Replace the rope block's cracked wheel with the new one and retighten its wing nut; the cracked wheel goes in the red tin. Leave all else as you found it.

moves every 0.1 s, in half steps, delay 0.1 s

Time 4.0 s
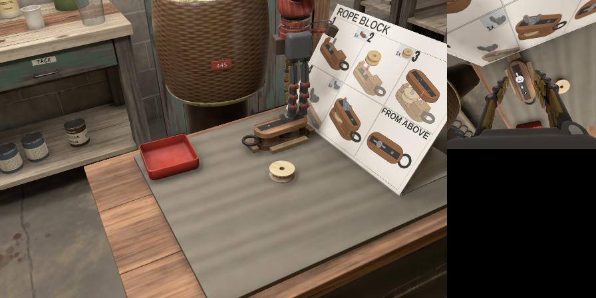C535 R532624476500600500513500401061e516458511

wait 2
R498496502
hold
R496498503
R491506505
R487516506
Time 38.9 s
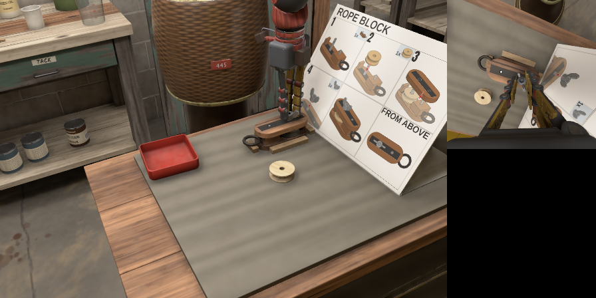C535 R530631478500600500561500580020e514465515

R498496502498382502500
R498496502498384500500
R496496503498384500500
R496496503500384500500
R498496502498382502500
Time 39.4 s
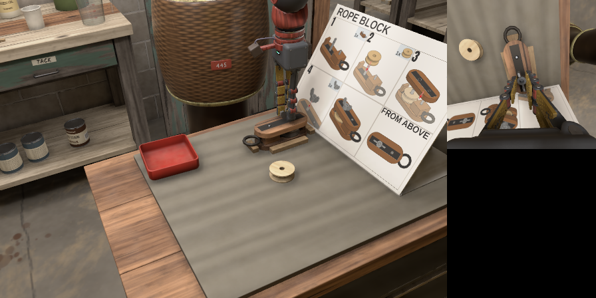C535 R530631477500600500454500589020e513465515

R498498502500382502500
R496498503500384500500
R497496505500384500500
R497496505498384500500
R497498505500408500500
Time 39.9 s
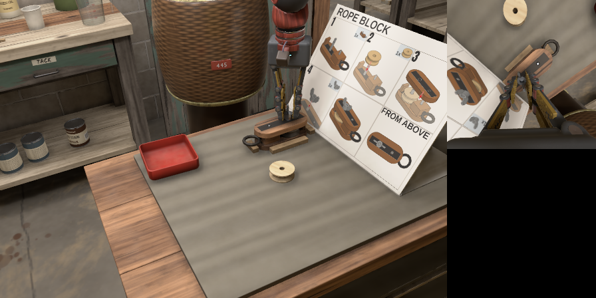C535 R530631477500600500400500507020e513465515

R496498503500450502500
hold
hold
hold
R496498503500502500540
R496498503500504500540
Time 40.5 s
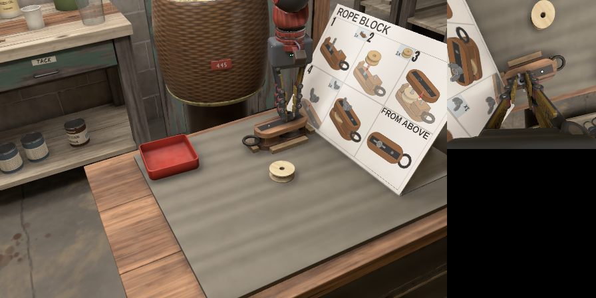C535 R530631477500600500401500485020e514465515

R496498503500504500540
R496498503500504500540
R496498503500506500540
R496496503500514500539
R498496502500548500500
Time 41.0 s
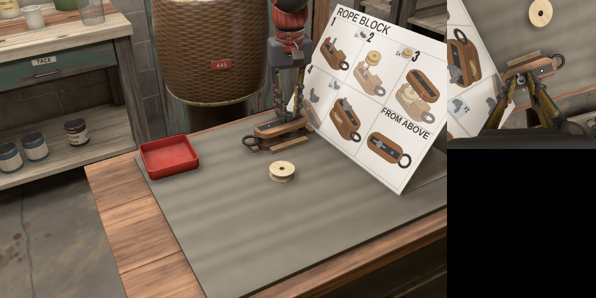C535 R530631478500600500401500489033e513466515

R498496502500588498500
R498496500500612498500
R498496500500616498500
R498496500500616500500
R498496502500616500500
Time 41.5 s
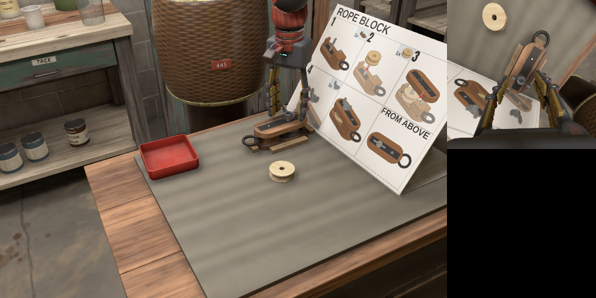C535 R530631478500600500424500565061e513465515

R498496502500616498500
R498498502500616498500
R496498503502616498500
R496498501502616498500
R496496501500616498500
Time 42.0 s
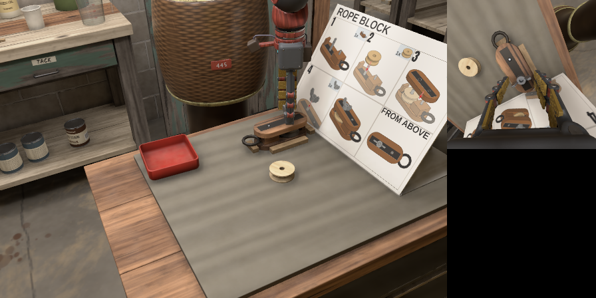C535 R530631478500600500515500599061e513466515

R498496502500616500500
R499496504500616500500
R498496502502616498500
R498496500500614498500
R498496500500616498500
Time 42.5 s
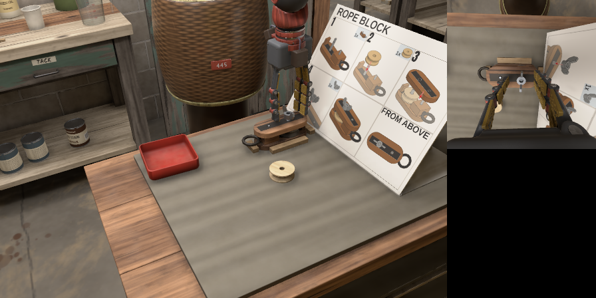C535 R530631478500600500592500538061e513466515

R498498502500616500500
R498498502502616498500
R496498503502616498500
R496496503500616498500
R498496502500616500500
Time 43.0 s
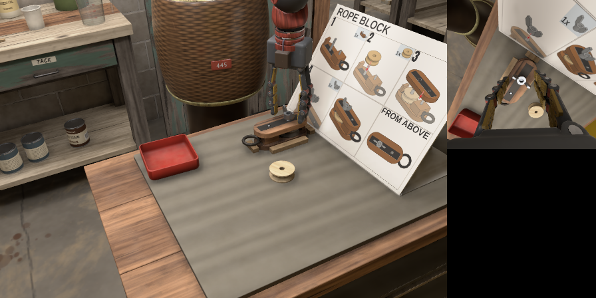C535 R530631478500600500575500433061e513466515

R498496502500614498500
R498498502500616498500
R496496503500616498500
R498496502502616500500
R498496500500616498500
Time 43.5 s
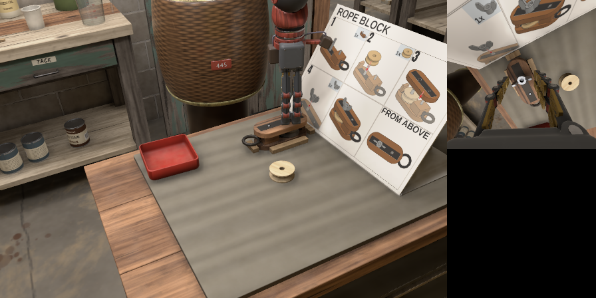C535 R530631478500600500483500402061e513466516

R498498500500616498500
R498498502500608498500
R498496502500570500500
R498496502500528500500
hold
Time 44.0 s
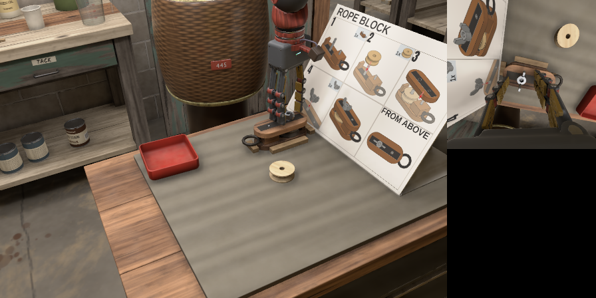C535 R530631478500600500422500438061e513466516

hold
R498498500500500500460
R498498500500500500460
R498496502500500500460
hold
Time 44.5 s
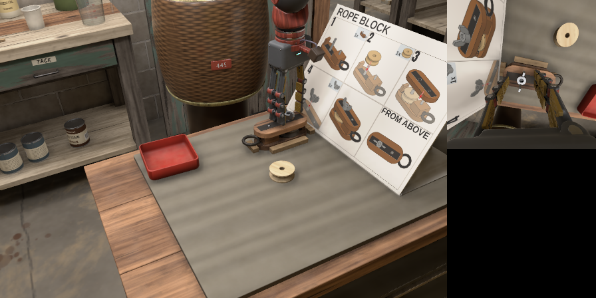C535 R530631477500600500422500438058e513466516

R496496503500500500460
R496498503500500500460
R498498500500500500460
R498496500500500500467
hold
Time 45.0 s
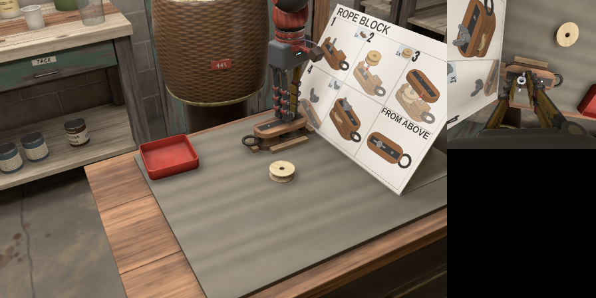C535 R530631478500600500422500438020e513466516

hold
hold
hold
R498496502498492498500
R498496502498456500500
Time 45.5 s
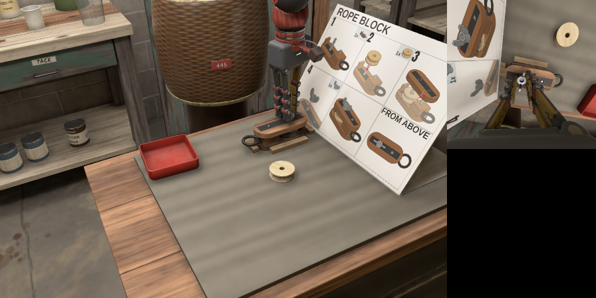C535 R530631478500600500423500437020e513466516

R498496502500418500500
R498496502500396500500
R496496503500392500500
R498496502498392502500
R498496502498392502500
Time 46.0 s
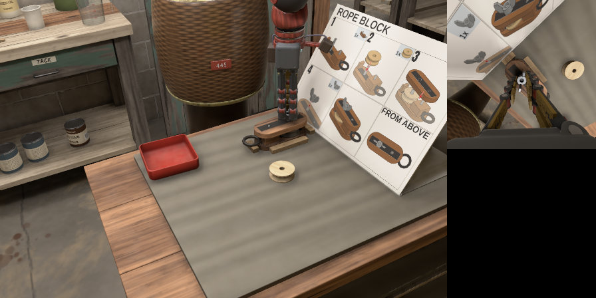C535 R530631478500600500486500401020e513466516

R498496502498390500500
R498496500500390500500
R498496500500392500500
R498494502500398500500
R496490503498434500500
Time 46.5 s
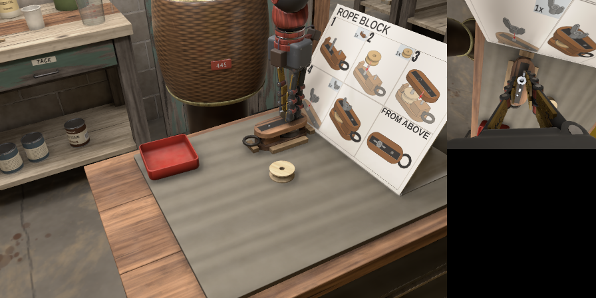C535 R530631478500600500578500437020e513466516

R496486503500472500500
R498486500
R498488500
R498492500
hold
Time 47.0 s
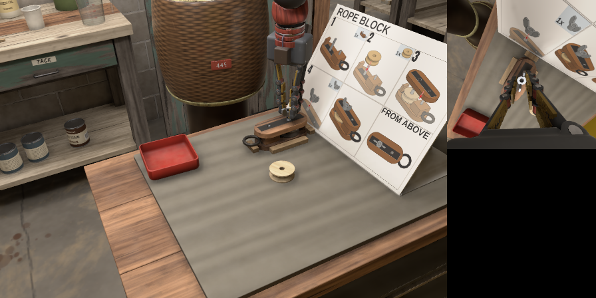C535 R530628477500600500585500447020e512464517

hold
R496500503
R496504503
R496506503
R498506502
hold
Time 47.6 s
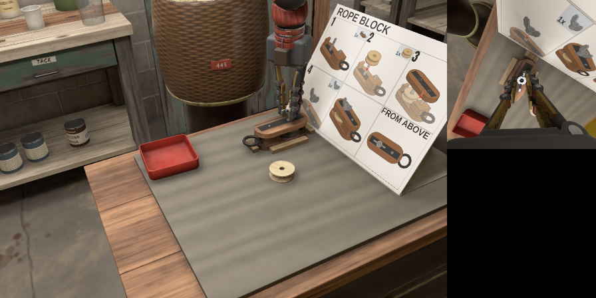C535 R530630478500600500585500447020e513465516

R498502502
hold
hold
hold
hold
R498496502498494500500
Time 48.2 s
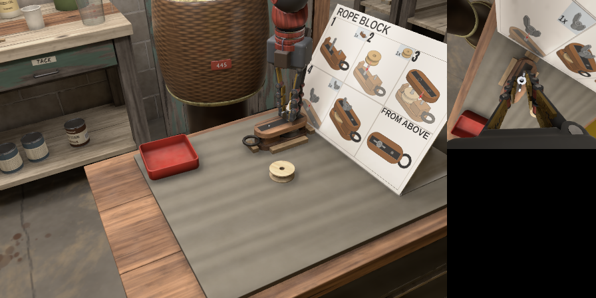C535 R530631478500600500585500447020e513466516

R498496502498458500500
R498496502500416500500
R498496502500392502500
R495496505500384500500
R493498507500380500500
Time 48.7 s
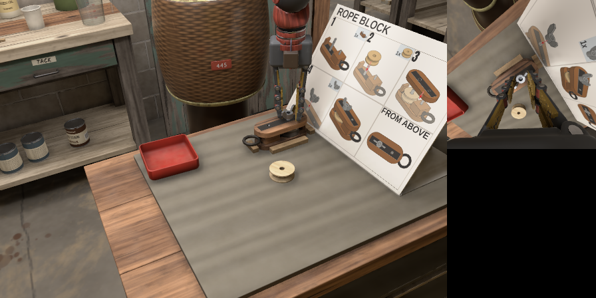C535 R530630477500600500600500506036e513466516

R492498503498376500500
R493496495498378500500
R496496488498386500500
R502492490496406499500
R506488499495432495500
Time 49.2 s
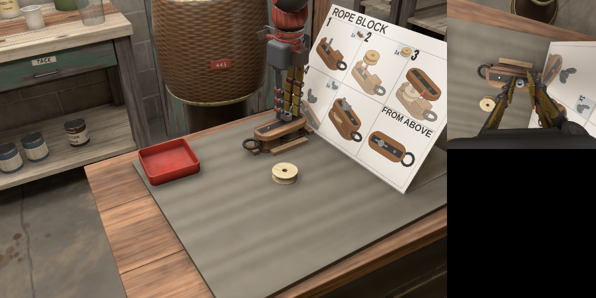C535 R528630477497600503566500575028e513466515

R509484509
R504482512
R501480506
hold
hold
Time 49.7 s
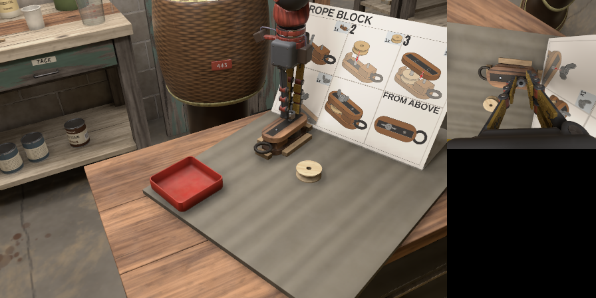C535 R530629478500600500557500582022e513465517

R496500503
R500502500500494500500
hold
hold
R496482503500502500500
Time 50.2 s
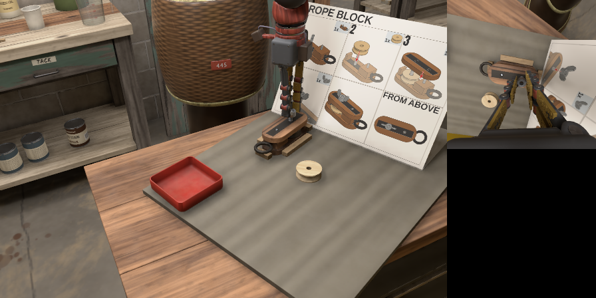C535 R530628477500600500553500585021e512464517

R502472498500504500500
R519482481500512500500
R539504462500520500500
R554528445500526500500
R562540440500528498500
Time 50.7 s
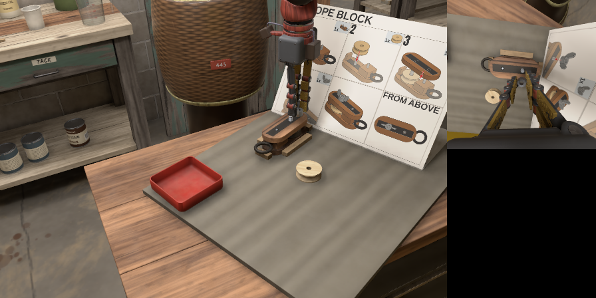C535 R535627472500600500561500579021e514464517

R560546442500528498500
R553546450498526498500
R533546467498518498500
R516546485498510498500
R502536498
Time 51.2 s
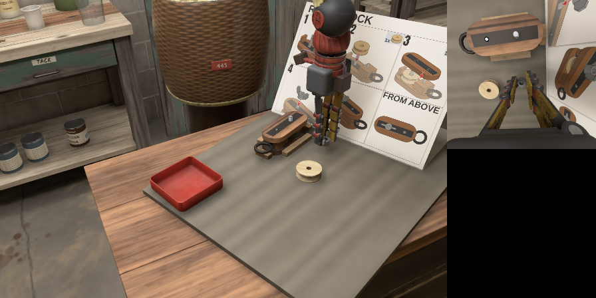C535 R548641459499600501576500565021e524481506

R498522502
R496508503
R496502503
hold
hold
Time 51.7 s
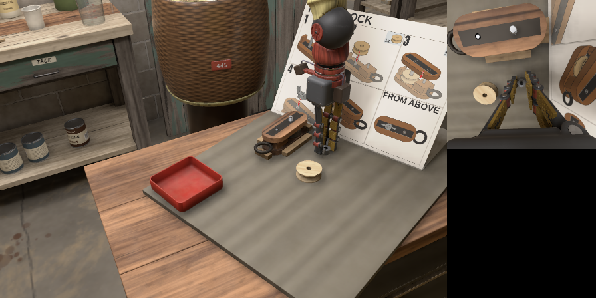C535 R548645459500600500576500564021e525484505

hold
R498496502500502498540
R498496502500502498540
R496496503500500500540
R498496500500498500540
R498496500500500500540
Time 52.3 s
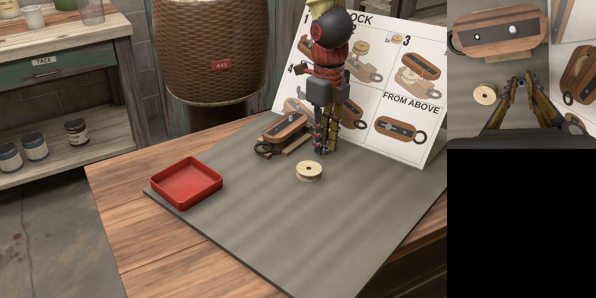C535 R548645459500600500577500564022e524484505

R498498502500500500540
R496498503500500500540
R498496502500500500537
hold
R498496502
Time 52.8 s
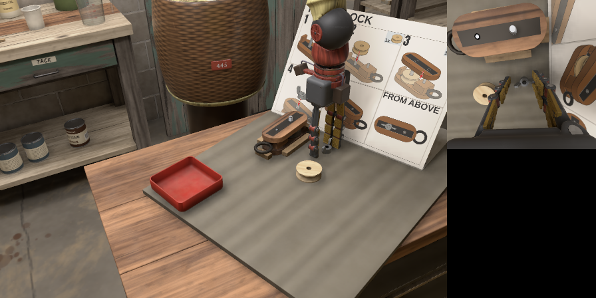C535 R548645459500600500577500564058e524484505

hold
hold
R498488500
R498474500
R496456503500502500500
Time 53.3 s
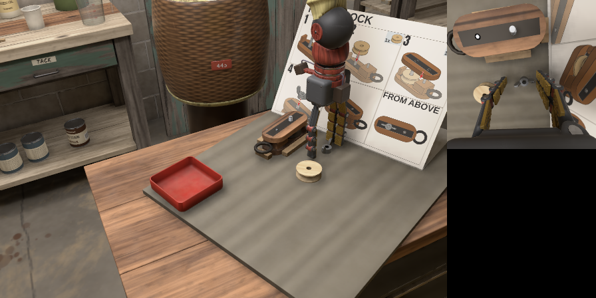C535 R548644459500600500577500564072e524484505

R493444507500508500500
R489446510500518500500
R486460512500528500500
R482476515500536500500
R480484517500538500500
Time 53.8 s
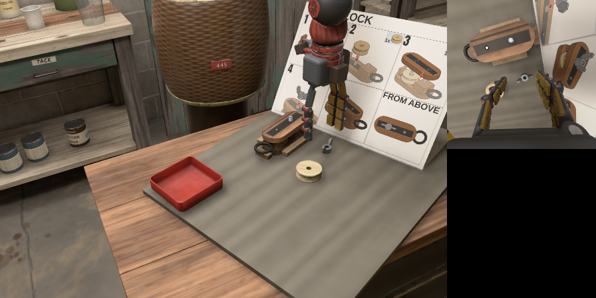C535 R546633461500600500585500552072e522475510

R480486517500540500500
R480486517502538500500
R481486519502538500500
R482486517500538500500
R481488519500538500500
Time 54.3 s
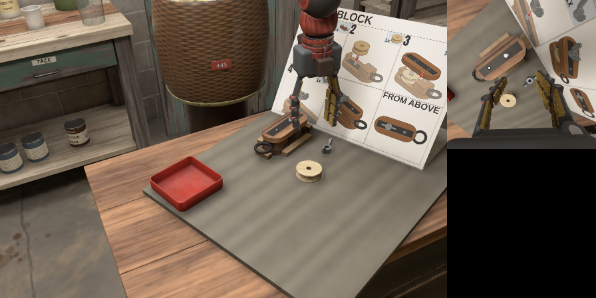C535 R542630465500600500599500517072e518470513

R480486517500538500500
R480486517500540500500
R480488517500540500500
R480488517500538498500
R480486517502538498500
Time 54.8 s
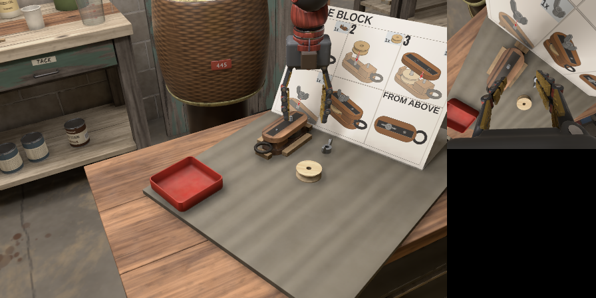C535 R538628469500600499599500485072e516467515

R480486517502538500500
R482486517500538500500
R481488519500538500500
R481488519500538500500
R480492517500538500500
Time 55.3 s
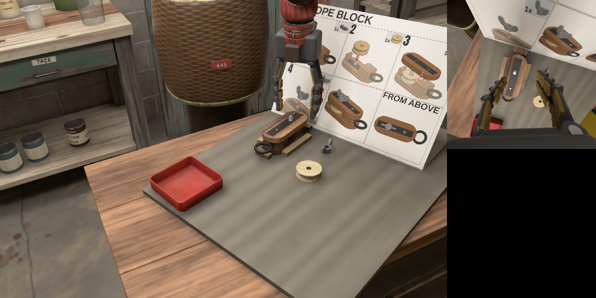C535 R534625473501600500588499453072e513464518

R480498517502538500500
R482506515502534500500
R486520512500526500500
R489528510500516500500
R495524505
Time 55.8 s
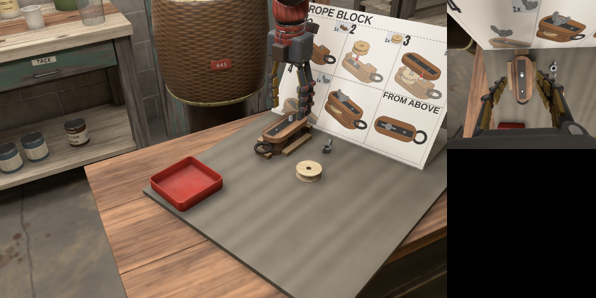C535 R530629477500600500571500429072e512465517

R498514502500502500500
hold
R498498502
hold
hold
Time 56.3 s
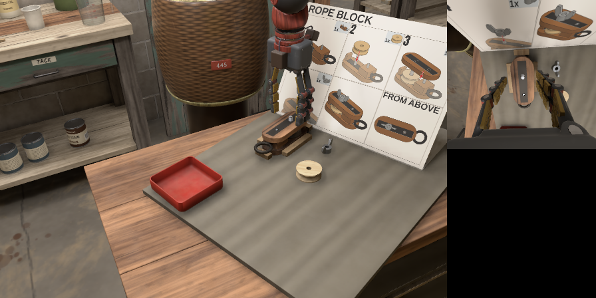C535 R530631477500600500570500429072e513466516

hold
R498506500500500500536
R500514500
R500518500
R500518500
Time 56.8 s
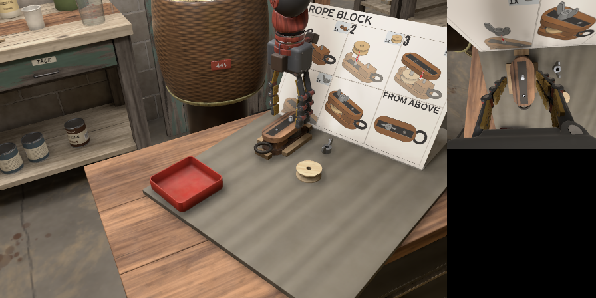C535 R530633476500600500570500429072e513468515

R498520502498498500500
R498522502
R500524502
R500528500
R498528500
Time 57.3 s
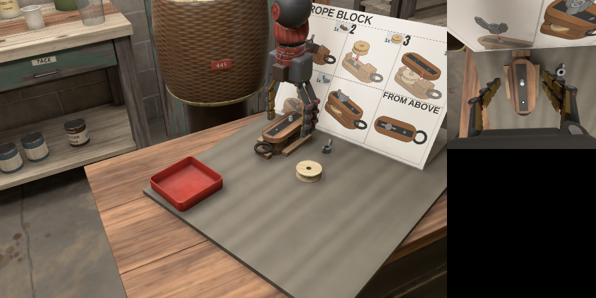C535 R530640476500600500571500429104e515473512

R496528503
R496522503
R498516502
R498508502
R498502502
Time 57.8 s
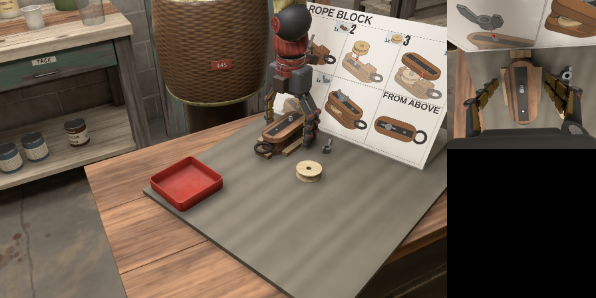C535 R530646476500600500571500429108e516478509

hold
hold
R496496503500500500460
R496496503500500500460
R498496502500500500460
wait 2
R498498500500500498460
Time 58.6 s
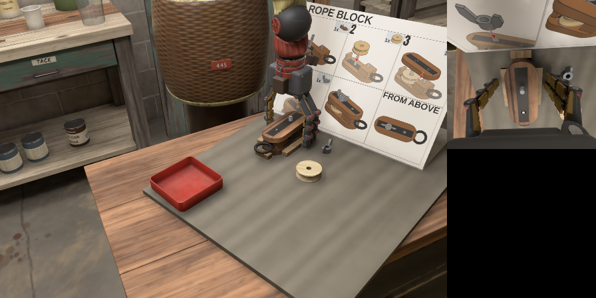C535 R530646476500600500571500429103e517479508

R496498501500500498460
R496498503500500500460
R496498503500500500490
R496498503500500500490
R496498503500502500490
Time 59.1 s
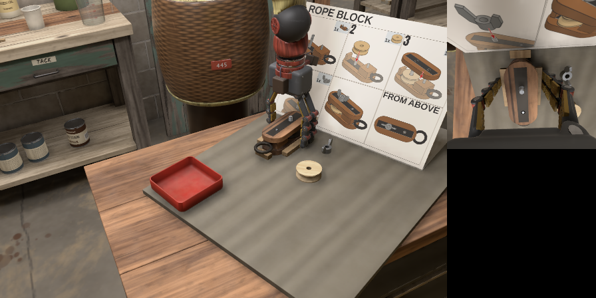C535 R531646476500600500571499429094e516479508

R496498503500506500500
R496498503500512500500
R496498503500516500500
R496498503500520500500
R496498503500524500500
R494498501500524500500
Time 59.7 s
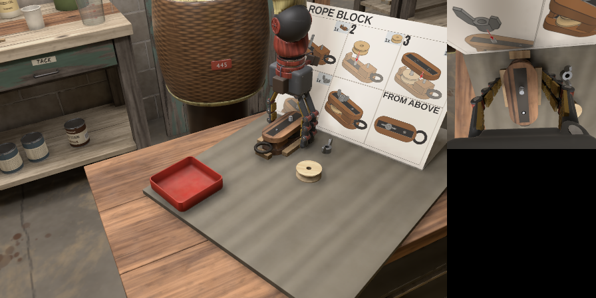C535 R531646476500600500567500426095e517479508

hold
hold
hold
R496496503500520500500
R496496503500524498500
R496496503500526498500
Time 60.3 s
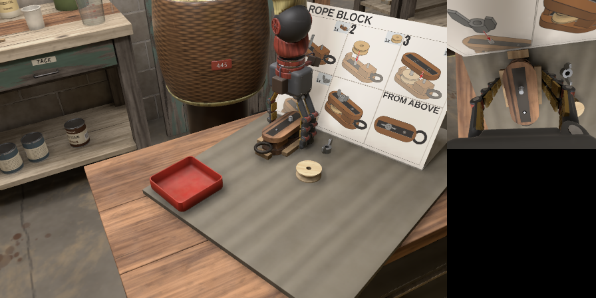C535 R531646476500600500565500424096e516479508

R496496503500526500500
R496496503500526500500
R496496503500528500500
hold
hold
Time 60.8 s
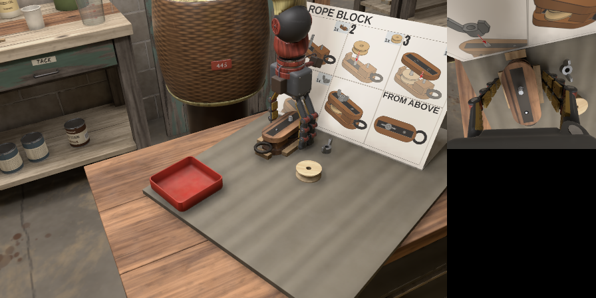C535 R531647476500600500559500419100e516479508

hold
R489496510500520500500
R484496515
R475496524500522500500
R466496531500524500500
R461496538500524500500
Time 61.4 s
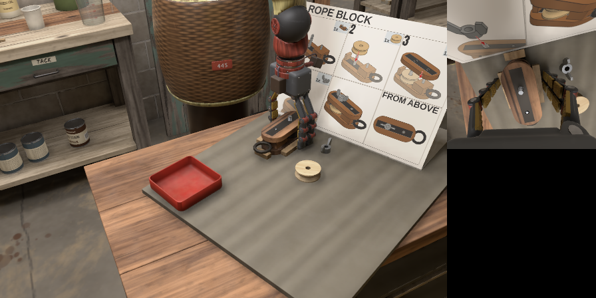C535 R529647478500600500555500417100e515478509

R466496531500522500500
R466496531500520500500
R466496531500520500500
R468496531502520500500
R472496527502520500500
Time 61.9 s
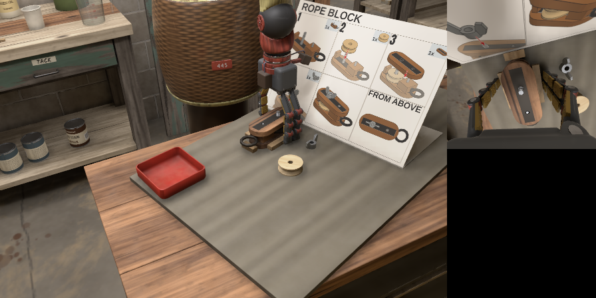C535 R523647483501600499551499414101e512477510

R477496522502518502500
hold
R489496510
hold
hold
